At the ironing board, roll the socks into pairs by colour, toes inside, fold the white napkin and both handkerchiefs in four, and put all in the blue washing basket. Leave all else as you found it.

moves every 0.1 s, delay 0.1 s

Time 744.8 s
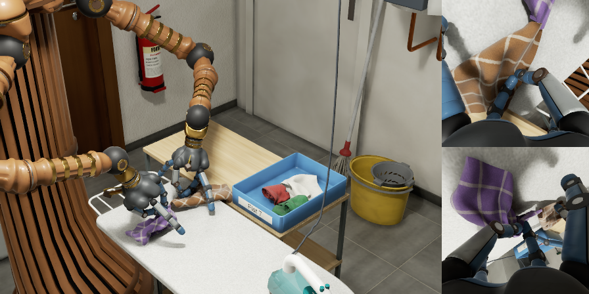C531 R444789642536589527572455553000t500507671i615500677m511516684r384500677e342696563 L460801684480596483427473437000t500509678i639500661m502495675r360500660e473723801

R504500519496505505500 L504486507499501500500t500501500
R503499515496505505500 L506478509498503502500t500505502
R502497511496506506500 L509472513498504503500t500506502
R502496510496507506500 L514466518499506502500e509479514
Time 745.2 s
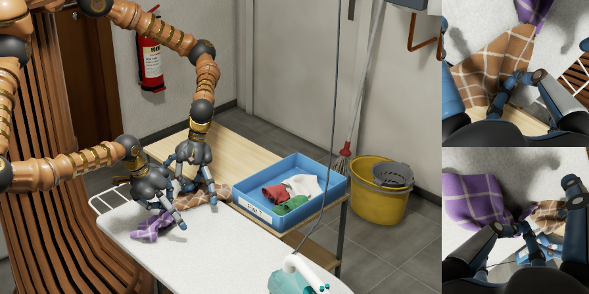C531 R446789649530594518580465549000t500506671i615500677m511516683r384500677e354700565 L463794687477596481426470440002t500510678i639500661m500488679r360500660e474719806

R503494509496507506500 L517463522500509501500e512474514
R502494507496507506500 L518463523500509500500e511474512
R502494506497506506500 L516467522500509501500e508477512
R500496505498505504500 L513474519500507501500
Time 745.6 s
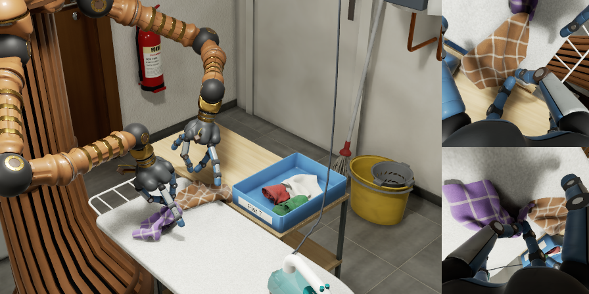C531 R447787652522597511587475542000t500506671i615500677m511516683r384500677e364701568 L470778696475595483419470450005t500512679i639500661m500488679r360500660e479708813

R500497503498504502500 L510482514501505500500
R500499502499503501500 L504491507
L501497502
hold
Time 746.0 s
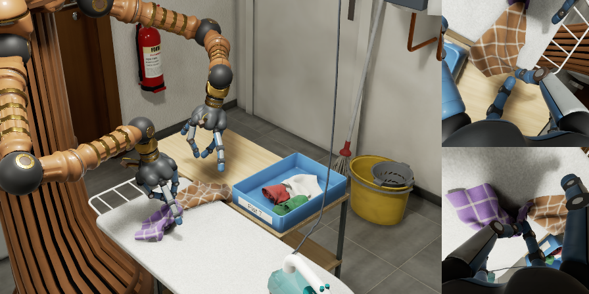C531 R447786653520598508590479537000t500506671i615500677m511516683r384500677e367702569 L474772701473595485416470455005t500512679i639500661m500488679r360500660e479705815

L499500501
R499499501 Lt500509500m500494501
hold
Lt500509500m500494501
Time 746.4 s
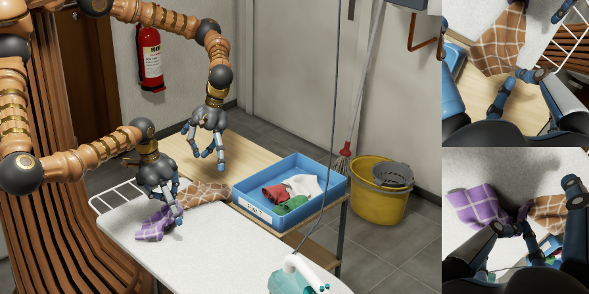C531 R447786653520598508590479537000t500506671i615500677m511516683r384500677e367702569 L474772701473595486416470454011t500516679i639500661m500486679r360500660e479705815

Lt500509500m500494500
Lt500509500m500494500
Lm500494500
Lm500494500
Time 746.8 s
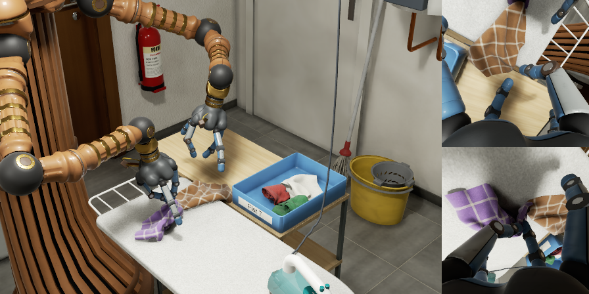C531 R447786653520598508590479537000t500506671i615500677m511516683r384500677e367702569 L474772701473595486416470454029t500528679i639500661m500479680r360500660e479705815

Lm500494500
Lm500494500
Lm500496499
hold
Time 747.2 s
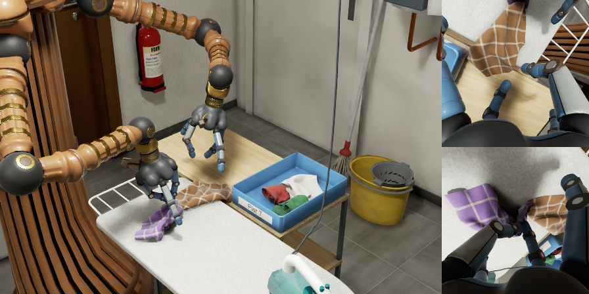C531 R447786653520598508590479537000t500506671i615500677m511516683r384500677e367702569 L474772701473595486416470454038t500529679i639500661m500472679r360500660e479705815

hold
R499496500 L500498502499501500500
R499491500 L501495505498503499500
R499483500 L503491509497505498500
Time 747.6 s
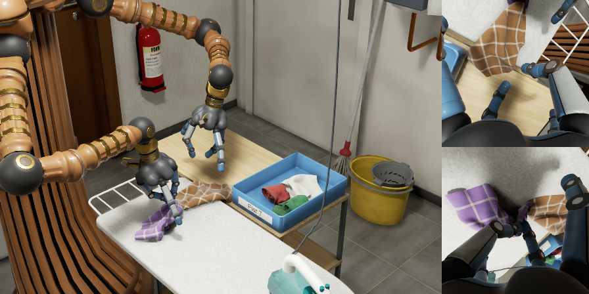C531 R447785653520598508590479537000t500506671i615500677m511516683r384500677e366701568 L474771702473595485416469456039t500530679i639500661m500471678r360500660e479705816

R499475499 L505487512496507497500
R500469498e506480494 L507485514495509496500
R500466499 L507484514494510495500
R500465499 L507485513494511495500
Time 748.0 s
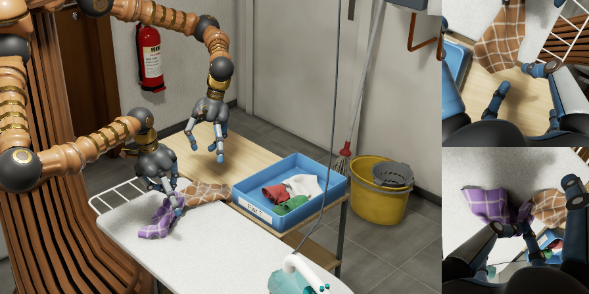C531 R447773652520598508590478537000t500506671i615500677m511516683r384500677e368693566 L477766707476595481410471468039t500530679i639500661m500471678r360500660e477702824

R501466499 L506488512494511495500e496492516
R501466498 L505491509493510495500
R501467498 L505492507493509495500
R501467499 L504494505492508495500
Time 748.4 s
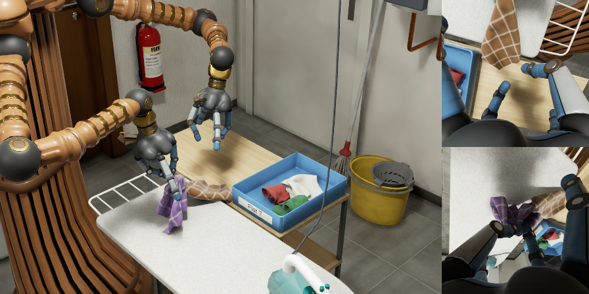C531 R448758651520598508590478537000t500506671i615500677m511516683r384500677e369685564 L480761711480595475404476486039t500530679i639500661m500471678r360500660e474700832

R502467499e506479497 L503495504490508495500
R502467499500501499500e504480497 L503496503489508495500
R502468499e504482498 L504496502489507495500
R502468498501501499500e503483499 L504496502489507495500
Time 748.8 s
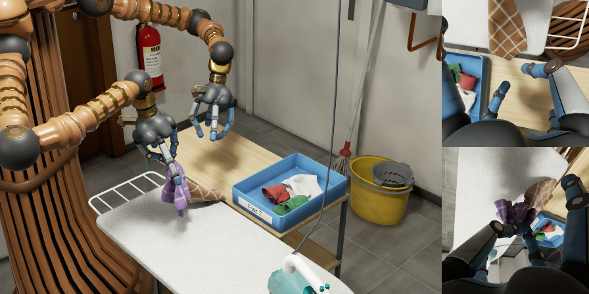C531 R449744650521597508590478536000t500506671i615500677m511516683r384500677e370677563 L483759712484591463401483502039t500530679i639500661m500471678r360500660e467704840

R503468499 L504497501489507495500
R503468499 L504498500489507496500
R503468498500501499500 L504498499490507496500
R503468498 L504499499490507495500
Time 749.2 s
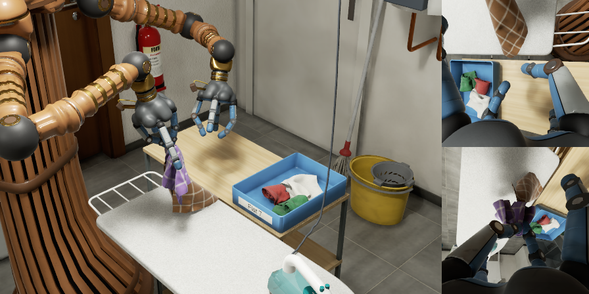C531 R451729649522597508591477535000t500506671i615500677m511516683r384500677e371669562 L485757712485585450402491515039t500530679i639500661m500471678r360500660e460710845

R503468499500501499500e503481499 L503499498489507495500
R503467499501501499500e504481501 L502499497489508498500
R502467499501501499500e503483501 L502500496490509501500
R503467499501501499500e503484501 L502501493490508503500
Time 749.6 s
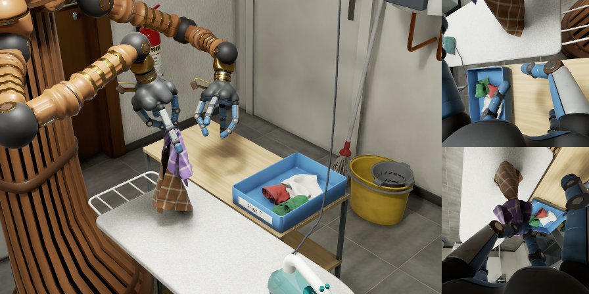C531 R452715649524597509591475534000t500506671i615500677m511516683r384500677e372661562 L486757710481577439404499528039t500530679i639500661m500471678r360500660e454717846

R504466499501501498500e502482501 L502501490490508504500
R503468500500501498500 L499503488491509504500
R503466500500501498500 L498502487491509504500
R504465500501501498500 L498501485491509504500
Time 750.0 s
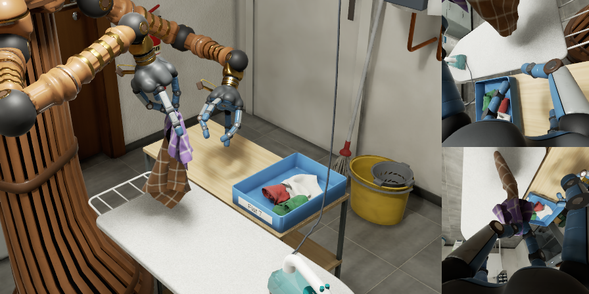C531 R454700648526596509591472532000t500506671i615500677m511516683r384500677e373652562 L487757705468566432409499541039t500530679i639500661m500471678r360500660e454723840

R504467500 L497502484491509504500
R504470500500500499500e503482502 L497503484492508504500
R503474501501501498500 L497503486493507503500
R501481501 L497502490495505502500
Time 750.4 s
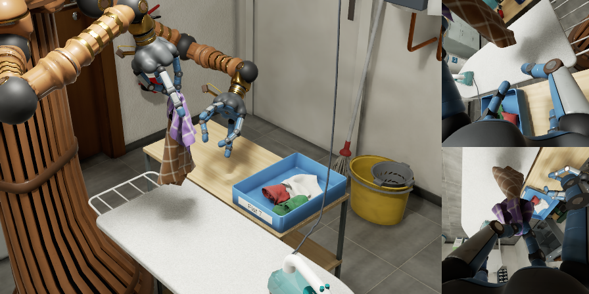C531 R457686648528595510590470531000t500506671i615500677m511516683r384500677e374645563 L486758698455554429415499553039t500530679i639500661m500471678r360500660e456728831

R500488500 L497501494497503501500
L499499498498501501500
R499498501
hold
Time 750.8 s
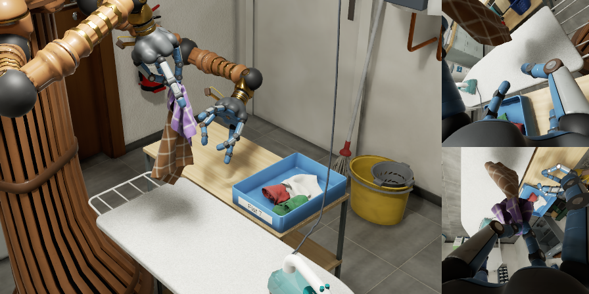C531 R457682648529595510590469530000t500506671i615500677m511516683r384500677e374644564 L485759696451549428418500557039t500530679i639500661m500471678r360500660e456730829

hold
hold
hold
R498500500
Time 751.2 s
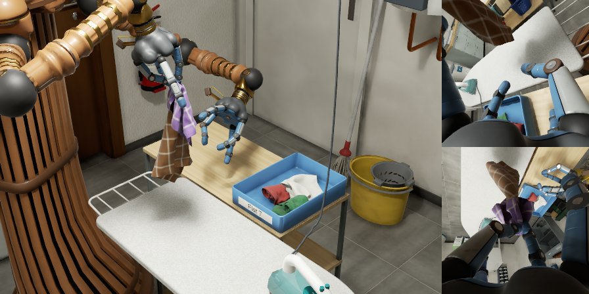C531 R457682648529595510590469530000t500506671i615500677m511516683r384500677e374644564 L485759696451550428418500557039t500530679i639500661m500471678r360500660e456730829

hold
R498499500
hold
hold
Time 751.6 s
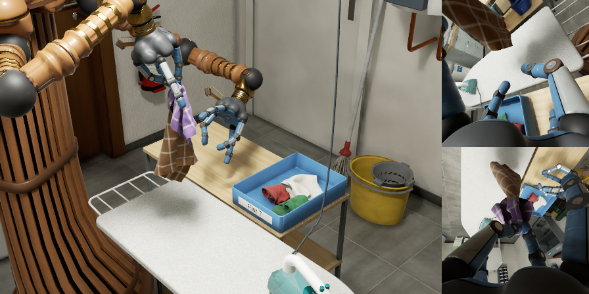C531 R457682648529595510590469530000t500506671i615500677m511516683r384500677e374644563 L485759696451550428417500557039t500530679i639500661m500471678r360500660e456730829

hold
hold
hold
hold
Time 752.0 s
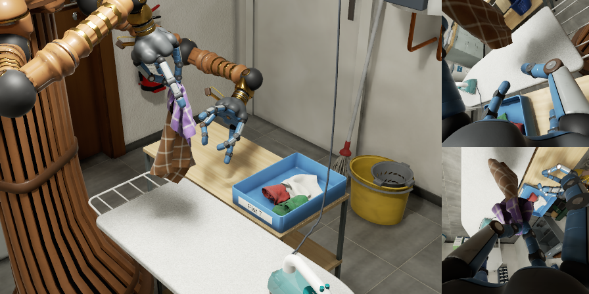C531 R457682648529595510590469530000t500506671i615500677m511516683r384500677e374644563 L485759696451550428417500557039t500530679i639500661m500471678r360500660e456730829

hold
hold
L497501496500502499500e506497495
L494502491499504499500e509497490
L491504484497508498500e511500481
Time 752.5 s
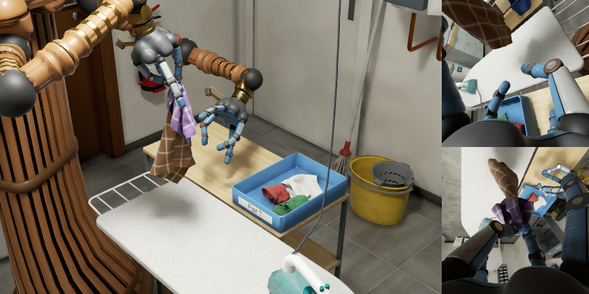C531 R457682648529595510590469530000t500506671i615500677m511516683r384500677e374644563 L484759694450550429419501558039t500530679i639500661m500471678r360500660e458729827

L488506477496511497500e515501472
L486507474495514497500e517501466
L486508473494515497500e518500463
L488507476493515497500
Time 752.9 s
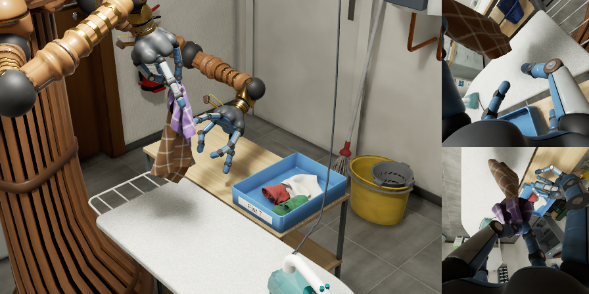C531 R457682648529595510590469530000t500506671i615500677m511516683r384500677e374644563 L479762685439547436431508572039t500530679i639500661m500471678r360500660e464730814

L489507479491515496500
L490506481491515496500
L490506482491515496500
L491506483491514496500
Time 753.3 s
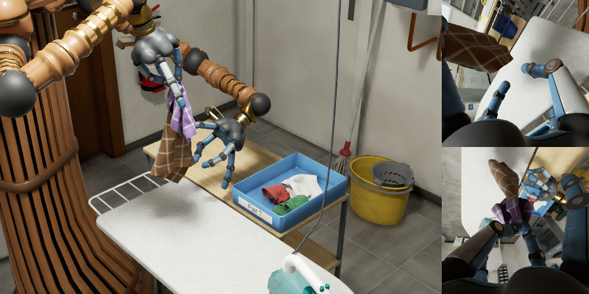C531 R457682648529595510590469530000t500506671i615500677m511516683r384500677e374644563 L474765675427543447451522584039t500530679i639500661m500471678r360500660e469730799

L492507484491514496500
L494505487491514496500e512490465
L494505489492514496500
L496504492493513496500
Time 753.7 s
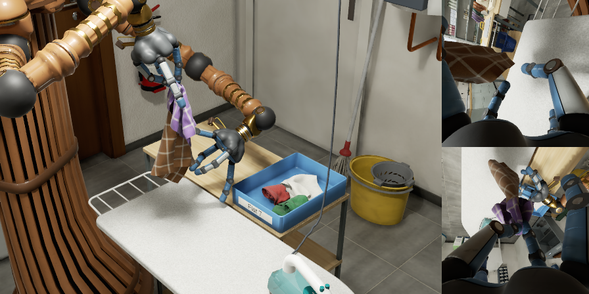C531 R457682648529595510590469530000t500506671i615500677m511516683r384500677e374644563 L471768669419540458472536589039t500530679i639500661m500471678r360500660e472727784

L497503495493511496500
L498501498495508497500
L499500500498505498500
L500500501499502499500
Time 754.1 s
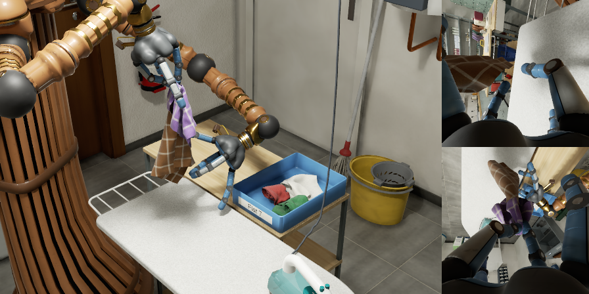C531 R457682648529595510590469530000t500506671i615500677m511516683r384500677e374644563 L470770667414540467488545588039t500530679i639500661m500471678r360500660e474725776

hold
L499499502
hold
hold
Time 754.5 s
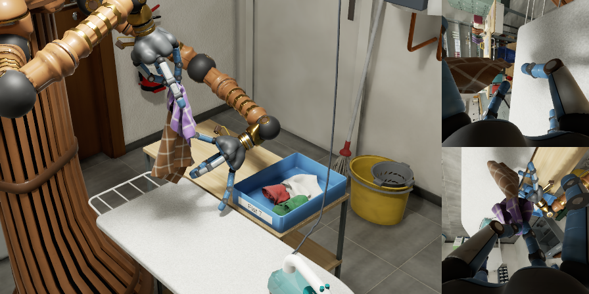C531 R457682648529595510590469530000t500506671i615500677m511516683r384500677e374644563 L470770667414541468489546588039t500530679i639500661m500471678r360500660e474725776

hold
L495499500
L490499498
L484499496
L480499495
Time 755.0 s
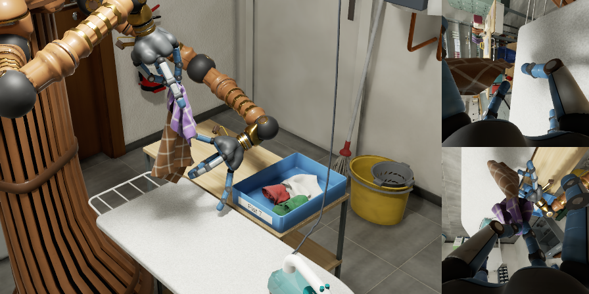C531 R457682648529595510590469530000t500506671i615500677m511516683r384500677e374644563 L468770666414541468489546588039t500530679i639500661m500471678r360500660e473726777

L477499494e497505500
L478499494
L484498496
L489499498
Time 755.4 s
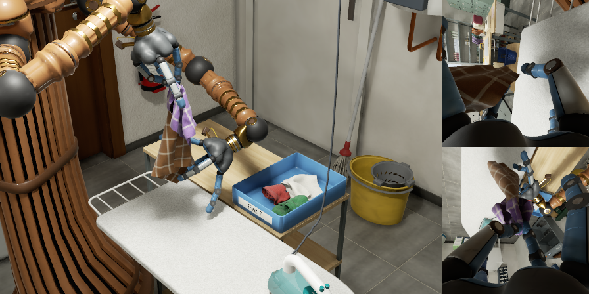C531 R457682648529595510590469530000t500506671i615500677m511516683r384500677e374644563 L458769663414541468489546588039t500530679i639500661m500471678r360500660e471729778

L494499499
hold
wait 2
Lt500490500m500506500
hold
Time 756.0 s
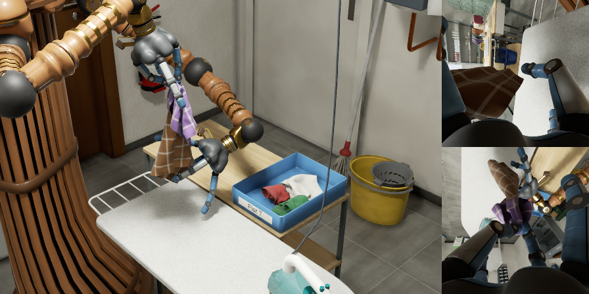C531 R457682648529595510590469530000t500506671i615500677m511516683r384500677e374644563 L456769662414541468489546588039t500529679i639500661m500471678r360500660e471729778

Lt500490500m500506500
Lt500490499m500506500
Lt500489498m500506500
Lt500488497m500506499
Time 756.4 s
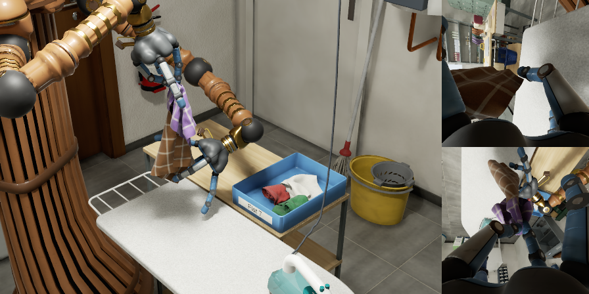C531 R457682648529595510590469530000t500506671i615500677m511516683r384500677e374644563 L456769662414541468489546588018t500515679i639500661m500478679r360500660e471729778

Lt500488495m500508498
Lm500509497
Lm500509497
Lm500509496
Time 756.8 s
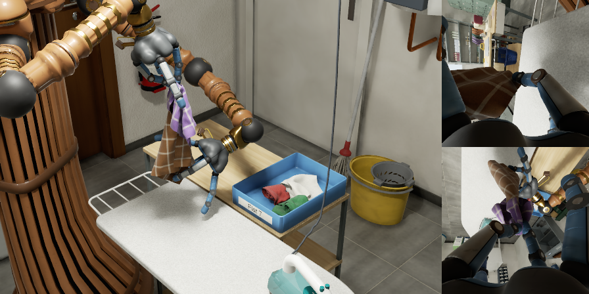C531 R457682648529595510590469530000t500506671i615500677m511516683r384500677e374644563 L456769662414541468489546588000t500504675i639500661m500485678r360500660e471729778

Lm500510496
Lm500510495
Lm500511495
Lm500511494
hold
Lm500512493
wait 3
R498501499 L500499502
R496503495 L501499503501499500500
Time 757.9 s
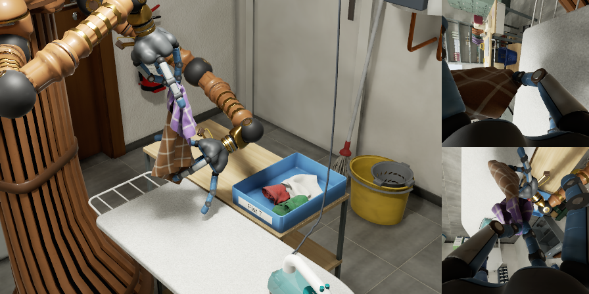C531 R457682648529595510590469530000t500506671i615500677m511516683r384500677e373644563 L456769662414541468489546588000t500505675i639500661m500487678r360500660e471729778

R494507490 L502497503502498499500
R493511485499501501500 L502495504503497498500
R491515480499501502500 L503494505504496498500
R490517477499501502500e479513493 L504494505504496498500
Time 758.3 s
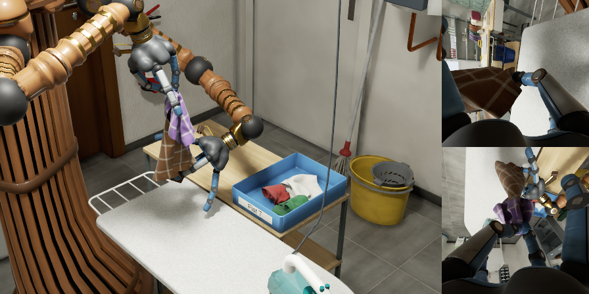C531 R454687640528596509591470530000t500506671i615500677m511516683r384500677e367649561 L458768663417544466485542590000t500505675i639500661m500487678r360500660e471728781

R491518477e478512494 L505494505503496498500
R491518478499501502500e480515494 L505493505503496498500
R492519479e483518496 L505493505504496499500
R493520479499501502500e484515497 L505492504504496499500
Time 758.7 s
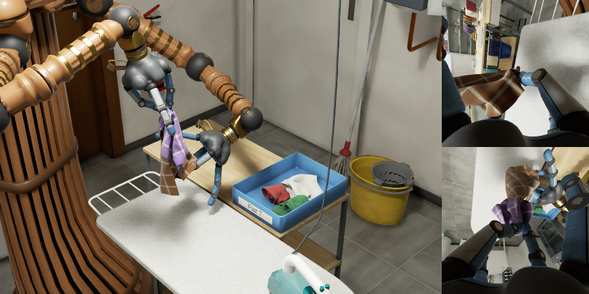C531 R450696630526596509592473529000t500506671i615500677m511516683r384500677e356656558 L460765665420548464481537591000t500505675i639500661m500487678r360500660e473727785

R494520480 L504492504504496498500
R494521481499501501500 L504492504504496498500
R494521482498502502500 L504492504504496498500
R495522482498502503500 L504491504504496497500
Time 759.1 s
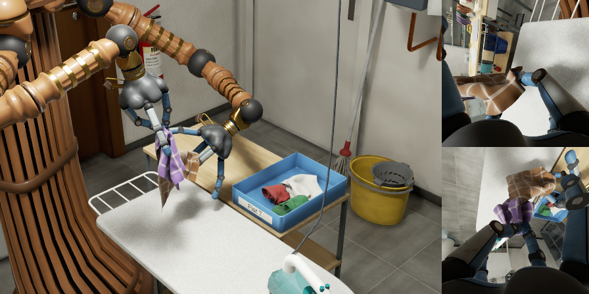C531 R448706620523597507593476527000t500506671i615500677m511516683r384500677e348663557 L463762665424553462476532592000t500505675i639500661m500487678r360500660e474724788

R497523482 L503490503505496497500e508488504
R497524481499501502500 L503490502505496497500e509486503
R497524480499502503500 L504489501505496497500
R497525480499502503500e495508501 L504488501504496497500
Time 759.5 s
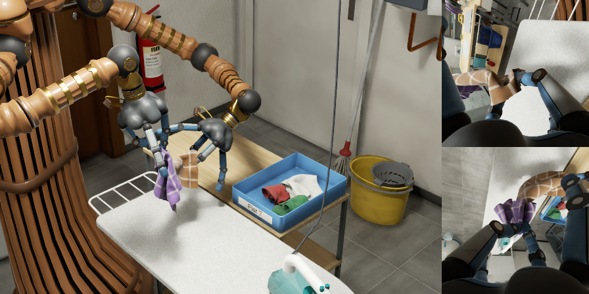C531 R446717611519598506594480526000t500506671i615500677m511516683r384500677e343669557 L465758666430560462471526592000t500505675i639500661m500487678r360500660e477719791

R498526481498502503500 L504487501504496496500
R498526483498502502500 L503487502505496496500
R498526484499501502500 L504488502505496497500
R498527485499501502500 L503489502505496497500
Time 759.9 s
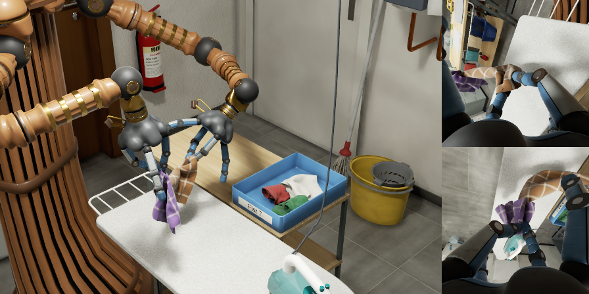C531 R445729602515599505596484524000t500506671i615500677m511516683r384500677e340674558 L467754666436566462467520592000t500505675i639500661m500487678r360500660e481713792

R499527488498502502500e500508501 L503488502505496497500
R499527491498502503500 L503489502504496497500
R499527495499501503500 L504490504504496496500
R500527499499501502500 L504491505505495496500
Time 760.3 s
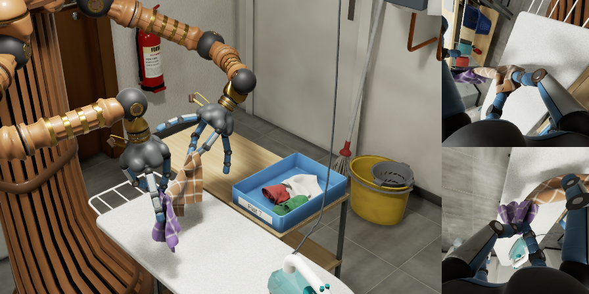C531 R445742597511599503597488522000t500506671i615500677m511516683r384500677e340679558 L469749666442573463462515591000t500505676i639500661m500487678r360500660e483708793

R500527503499502502500 L503491506505495496500e507484502
R500527507499502502500 L503492508505495496500e507484503
R501528512499501502500 L503493509506495497500e506485504
R502528515499501503500 L503493510506494497500
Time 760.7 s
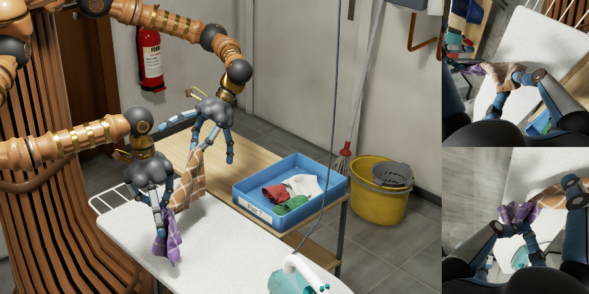C531 R446755599508600502598492520000t500506671i615500677m511516683r384500677e343685560 L471746669449579465455510589000t500505676i639500661m500487678r360500660e486701796

R503527517499501503500 L504493511505494496500
R502527518499501502500e519513506 L504495512505495496500
R502526518499501501500e516513506 L504496511505495496500
R502525518499501501500e516514506 L502498510505496497500
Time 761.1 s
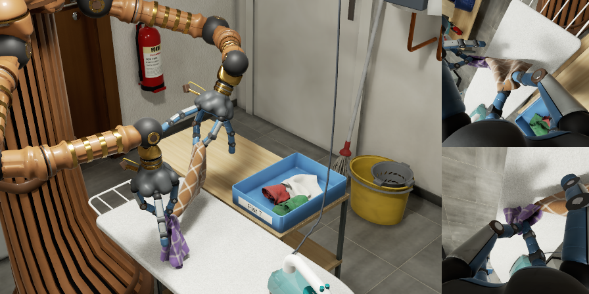C531 R447768607504600501598496519000t500506671i615500677m511516683r384500677e350691562 L474744673457585468448506585000t500505676i639500661m500487678r360500660e488695799

R502524520 L501499510504496498500
R502524521499500501500 L502499511504496497500
R502523522499500502500 L502499511504497497500
R502522523 L502499511503497498500
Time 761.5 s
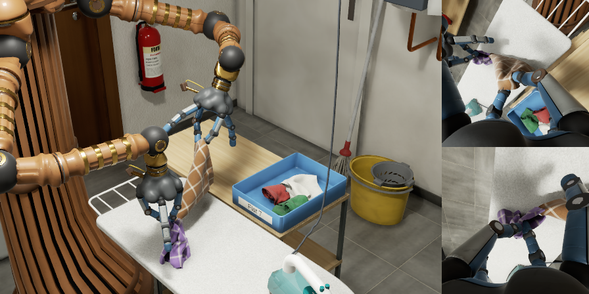C531 R448779615501600500598499518000t500506671i615500677m511516683r384500677e356698565 L475745678463588471443503582000t500505676i639500661m500487678r360500660e488692801

R502521524500500501500 L502499511503496498500
R502520524 L501499510503496497500
R502519524e516513510 L500499509503497497500
R502519524e516512510 L500500509503497498500
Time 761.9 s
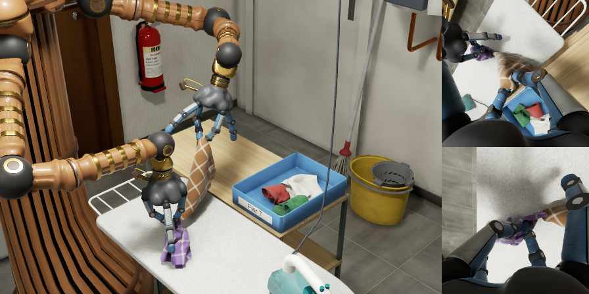C531 R450789625500600500598500518000t500506671i615500677m511516683r384500677e363705569 L476745682468591473439502579000t500505676i639500661m500487678r360500660e488689804

R502517523 L501502508503497498500
R502513521 L501502507503497498500
R501509515 L500500505
R500505509 L499500503501499499500
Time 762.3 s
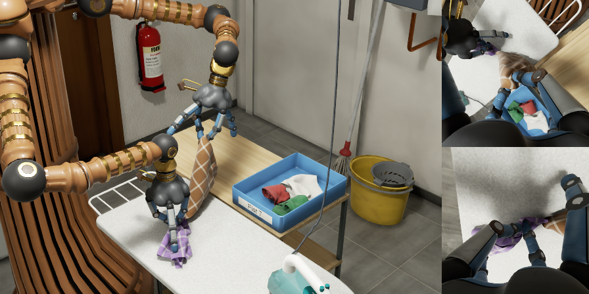C531 R451795634500600500598500518000t500506671i615500677m511516683r384500677e368710573 L477745684471592475435500576000t500505676i639500661m500488678r360500660e488688806

hold
L499499501
R499499501
hold
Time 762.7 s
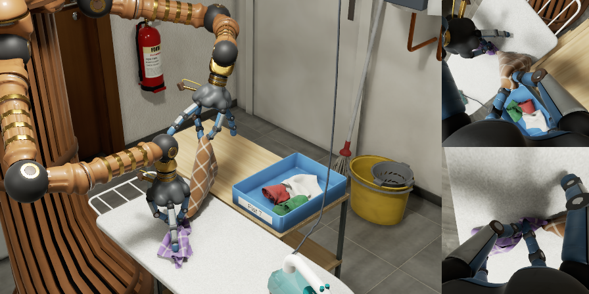C531 R451796635500600500598500518000t500506671i615500677m511516683r384500677e368710573 L477746685472593476435500576000t500505676i639500661m500488678r360500660e488688806

hold
hold
R500499501
hold
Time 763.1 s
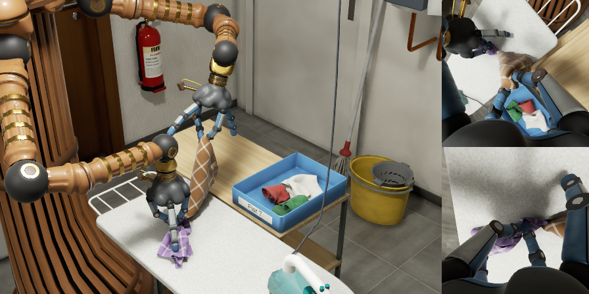C531 R451796635500600500598500518000t500506671i615500677m511516683r384500677e368710573 L477746685472593476435500576000t500505676i639500661m500488678r360500660e488688806

hold
hold
hold
hold
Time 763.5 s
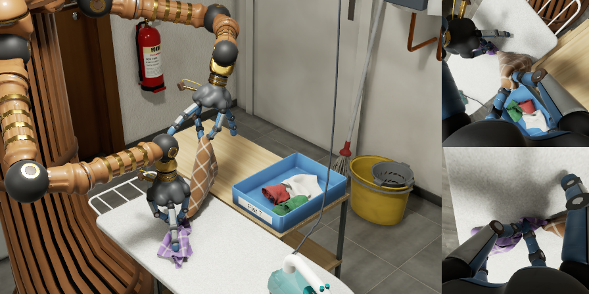C531 R451796635500600500598500518000t500506671i615500677m511516683r384500677e368710573 L477746685472593476435500576000t500505676i639500661m500488678r360500660e488688806

hold
hold
hold
hold
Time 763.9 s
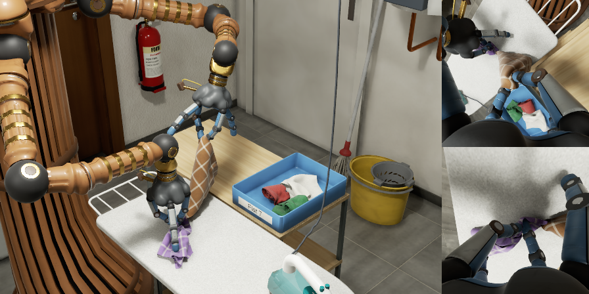C531 R451796635500600500598500518000t500506671i615500677m511516683r384500677e368710573 L477746685472593476435500576000t500505676i639500661m500488678r360500660e489688806

hold
hold
Rt500507495i502500499m489458470r498500499
Rt500491502i513500493m489478483r487500493
Rt500469509i517500491m489507497r483500491
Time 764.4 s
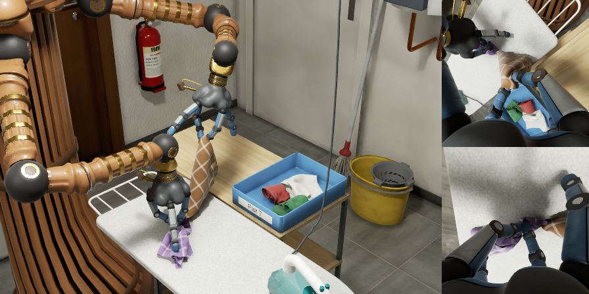C531 R451796635500600500598500518000t500505671i618500676m511515683r381500675e368710573 L477746685472593476435500576000t500505676i639500661m500488678r360500660e489688806

Rt500464510i527500482m489517497r478500486
Rt500471506i518500487m490521498r481500487
Rt500485501i513500489m498515500r486500489
Rt500495499m500506500
